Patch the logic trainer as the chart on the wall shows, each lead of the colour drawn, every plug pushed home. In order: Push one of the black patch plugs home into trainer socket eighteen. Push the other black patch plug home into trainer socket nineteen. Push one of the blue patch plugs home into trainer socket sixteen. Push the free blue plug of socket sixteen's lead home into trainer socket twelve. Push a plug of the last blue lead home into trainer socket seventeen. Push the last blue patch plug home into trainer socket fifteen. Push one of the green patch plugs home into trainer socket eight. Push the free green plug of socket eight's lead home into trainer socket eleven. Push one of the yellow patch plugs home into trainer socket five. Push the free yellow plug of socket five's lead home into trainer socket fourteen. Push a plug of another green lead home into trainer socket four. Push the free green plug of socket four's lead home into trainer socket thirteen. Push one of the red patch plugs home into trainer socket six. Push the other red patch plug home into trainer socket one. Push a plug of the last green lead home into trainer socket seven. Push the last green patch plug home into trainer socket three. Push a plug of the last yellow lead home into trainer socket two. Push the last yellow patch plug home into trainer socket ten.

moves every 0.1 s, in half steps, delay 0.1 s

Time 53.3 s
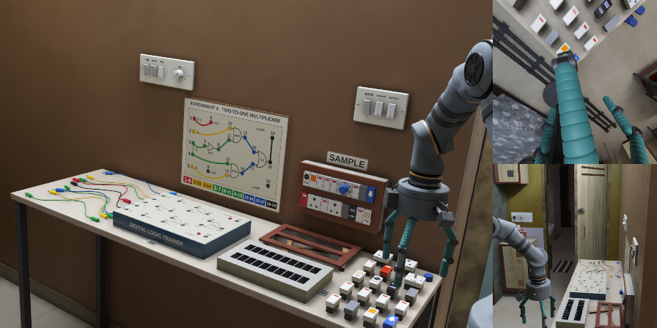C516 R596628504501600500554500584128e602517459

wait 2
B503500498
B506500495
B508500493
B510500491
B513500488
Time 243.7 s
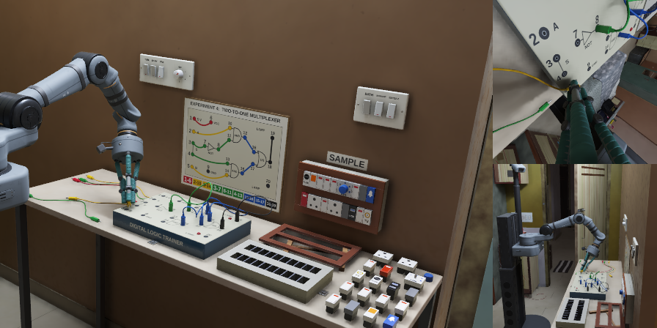C516 R418648641517579440594470487015e386548647

R501478496526496515500e502436451
R501480496530494517500
R501478496530494517500
R504478495530494517500
R505478494531494518500
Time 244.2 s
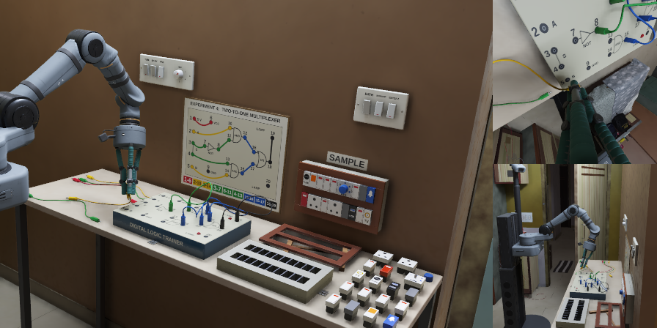C516 R418642640507593463598487487015e388531632

R502478494531494518500
R501478496531492518500
R502478497531492518500
R504478495531494518500
R502480494531494518500
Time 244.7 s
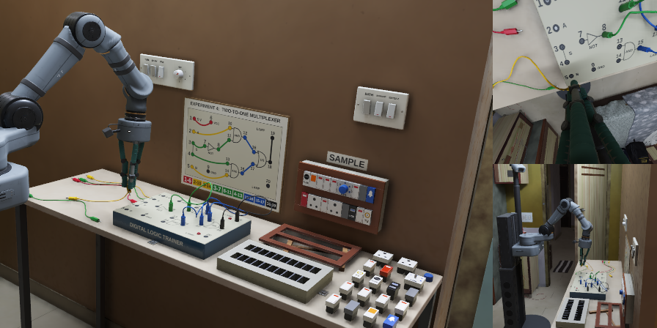C516 R419636638492599492599507493015e393521616

R502482494531492518500
R504484495531492518500
R504486495531494518500
R501488496531494518500
R501490496531492518500
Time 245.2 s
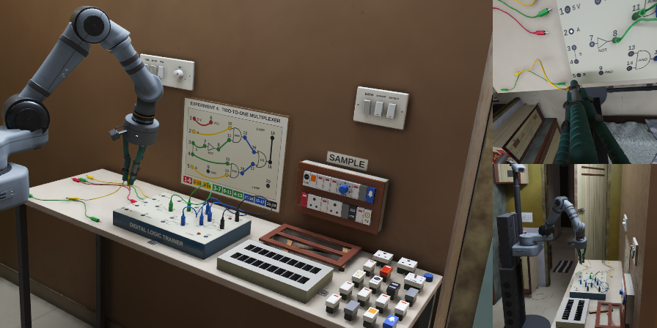C516 R419632637476595520597524503015e402519603

R501490496531492518500
R504492495531492518500
R502494494531492518500
R502494494532492517500
R501500496531492516500
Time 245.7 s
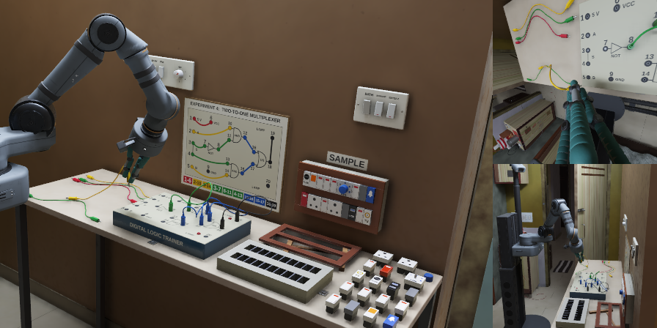C516 R420629636458580544591537519015e418524593

R501510496526494515500
R500534497522496511500
R501554498514498508500
R501562498
R501558498
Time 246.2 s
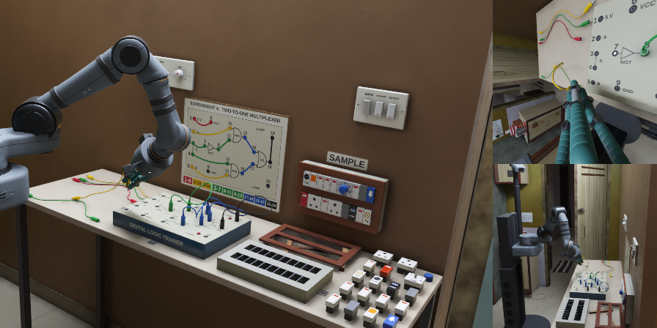C516 R420637635448564557585542531015e434539589

R498544499500498497500
R498528499
R500514500
hold
hold
